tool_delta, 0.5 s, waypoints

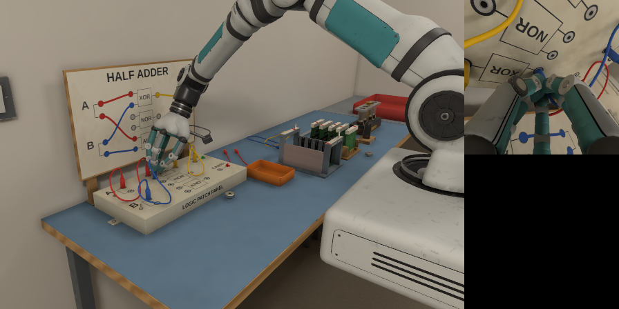R -197 363 880, -37 87 -34, -73 -49 -47, 9, tips 0 -8 148, 6 2 144, 9 13 150, -8 12 149, -5 2 144. Base. Camera 440, 0 35 94, 100 -1 0

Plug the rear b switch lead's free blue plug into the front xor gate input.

R501504497501500500491t500510494i486499492m494491495r506491495l513499492 B500500500
